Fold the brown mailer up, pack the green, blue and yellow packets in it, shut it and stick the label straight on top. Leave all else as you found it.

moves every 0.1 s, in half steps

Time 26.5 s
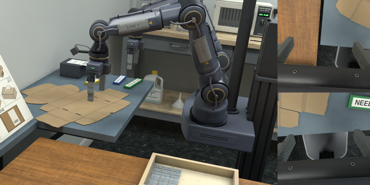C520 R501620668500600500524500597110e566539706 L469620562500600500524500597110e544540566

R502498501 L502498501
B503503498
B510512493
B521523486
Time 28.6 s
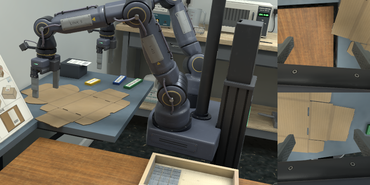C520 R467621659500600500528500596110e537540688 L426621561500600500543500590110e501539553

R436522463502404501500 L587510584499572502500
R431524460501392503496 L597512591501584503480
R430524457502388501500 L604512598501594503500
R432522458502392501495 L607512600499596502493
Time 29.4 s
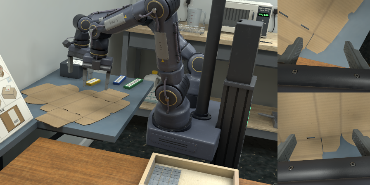C520 R442629644499600501415499553105e511559681 L467627601495600502599505484077e519533551

L581510575499566502500
L564508560500550500500
L538504535501528498500
L513500513501510498500
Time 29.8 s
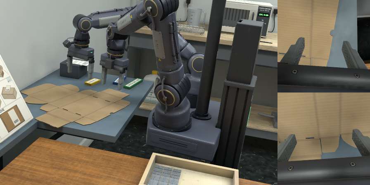C520 R442629644499600501415498552105e511559681 L480629613495600502585505448070e518533553

hold
hold
hold
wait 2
L503498502
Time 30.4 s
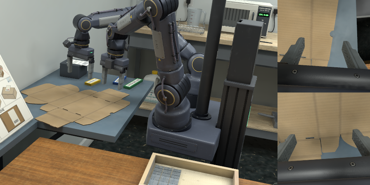C520 R442629644498600501415498552105e511559681 L480629614496600503585505448070e518533553

R504496500
hold
R502498501
hold
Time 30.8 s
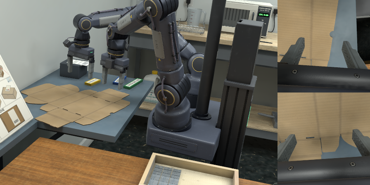C520 R442629644498600501415498552105e511559681 L480628614496600503585505448070e518533553

R502504501 L503504499
R503516499e496524502 L503516499e500518500
R503534499e496542502 L500532500e500536500
R502546501e497550501 L500546500e497546501
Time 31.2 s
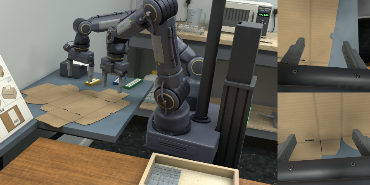C520 R442634644499600501415498552105e511563682 L480634614496600503585505448070e517536553

R502548501e498546499 L502550501e495544501
R503548499e498546499 L504548500e496544502
R503538499e498544499 L502538501e501542498
R503520499e501534498 L502522501e505534496
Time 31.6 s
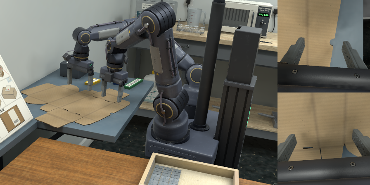C520 R442644644499600501415498552105e511572682 L480643614496600503585505448070e517546553

R502504501
L502498501
hold
hold
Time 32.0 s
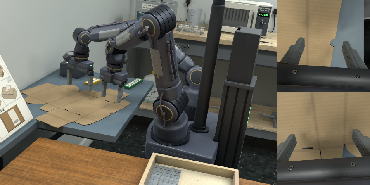C520 R442644644498600501415498552105e511574682 L480643614496600503585505448070e518548553

L503500499
R504510505 L505514503
R505530510 L508540510
R504546512499500497500 L507544511
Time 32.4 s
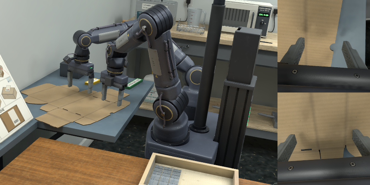C520 R443648645499600501415498552105e511574682 L481649615496600503585505448070e515548554

R503552507 L505524508
R503544502 L502504501
R503530499
R502520501
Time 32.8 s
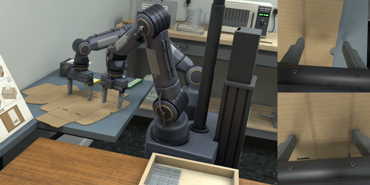C520 R443656646500600500415500552105e509577683 L481650615496600503585505448070e513548556

R502518501
R502520501
hold
hold
hold
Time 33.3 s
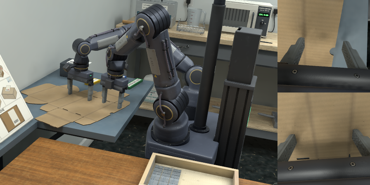C520 R443656646500600500415500552105e509578683 L481651615496600503585505448070e513548556

L497516501500502500500
L495532501
L495530501
L496520502
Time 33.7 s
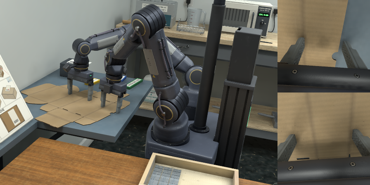C520 R443656646500600500415500552105e509578683 L480656616496600503585505447070e509549558

L492508505
L488504509
L484502511
L485502510502500504500
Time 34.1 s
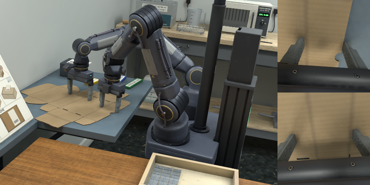C520 R443656646500600500415500552105e509578683 L479656617497600502585504447071e507550560

hold
hold
hold
L491498506
R503520499 L491492506
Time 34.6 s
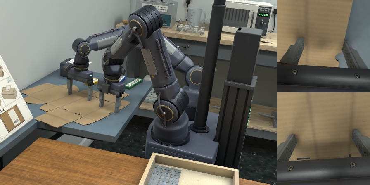C520 R443656646500600500415500552104e509578683 L478656617497600502585504447072e507550560

R503520499502500501500 L490484508
L490476508
L488470509
L486464512
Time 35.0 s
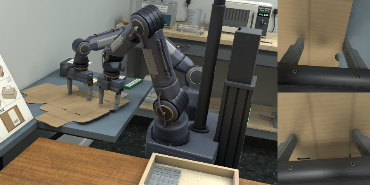C520 R443656646500600500415500553104e509578683 L477652617497600502585504447072e508550559

L482462515
L478464517
L471468520
L473472517504500505488
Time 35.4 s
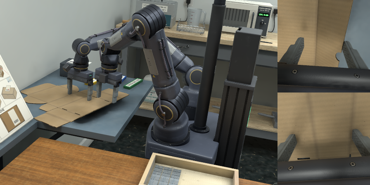C520 R443656646500600500415500553104e508578684 L474645619498600501585503447072e509549558

L495484492509500512500
L519498460513500522474
L523512427514500523500
L510524410514500523480
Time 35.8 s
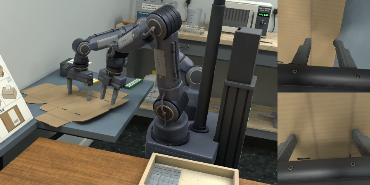C520 R443656646500600500415500553104e509578683 L477646609485598510583518448039e521548550

L491534415513500522500
L478532435512500519500
L468516469510500515497
L464498497505500510495
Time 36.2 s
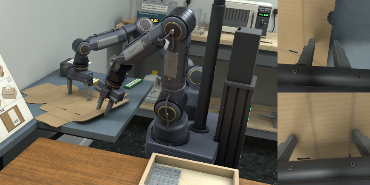C520 R443656646500600500415500553104e509578684 L472651598472594518580533450030e533547545

L466478514
L463466522
L460464527500500500500
L456466530498500496500
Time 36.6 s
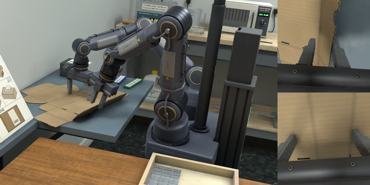C520 R443656646500600500415500553104e509578683 L464645602473595517580532449030e530547546

L452476532495500492500
L451486534495498490500
L450502535495498492500
L451514534
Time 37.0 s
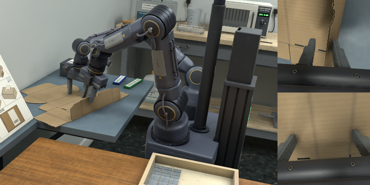C520 R443656646500600500415500553104e509578683 L454644608479597513582525449030e517548551

L463524527
L470530522
L480528514
L490520508
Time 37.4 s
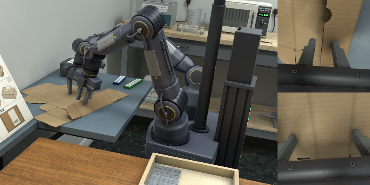C520 R443656646500600500415500553104e509578683 L449647611479597513582525449030e509550555

L494518506
L495512504
L505494499
L518474490
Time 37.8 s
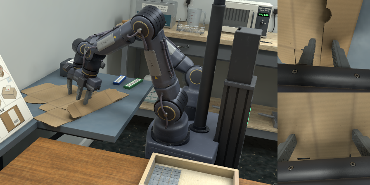C520 R443656646500600500415500553104e509578683 L450647611479597513582525449030e509550555

L533458480
L544450473500500500505
L541450467497494493500
L529454464496490488500
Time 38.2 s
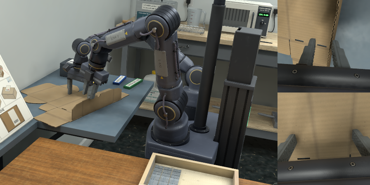C520 R443656646500600500415500553104e509578683 L457637604481597512584523451031e520548550

L515470476496492491500
L508488491
hold
hold
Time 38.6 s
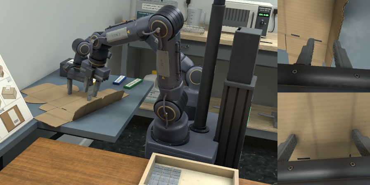C520 R443656646500600500415500553104e509578683 L459635602483598510586520452035e523548549

hold
hold
R506500501500514500496 L456490480497474489525
R510480503500534500486 L412482460496446479500
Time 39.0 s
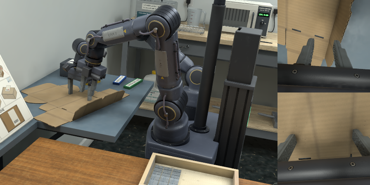C520 R443656646501600500419501559105e509578683 L452633599487599507592514464035e521548550

R521470501500566500500 L392490465499420474500
R538472491500592500476 L400504484500404477500
R556484478500608500500 L402522508499396483500
R564496468500612500496 L406536527498398487500
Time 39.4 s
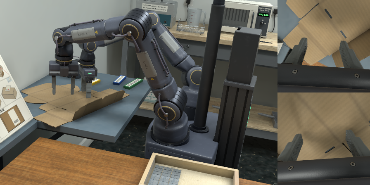C520 R452651643500600499473501596076e515569681 L430636597500600503595499531060e499554559

R559502465500612500500 L415548540499402490500
R546508467500612500500 L423556547500406493500
R529514475500596500500e512484472 L440558541499428497500
R516518486500570500500 L461552530500452500500
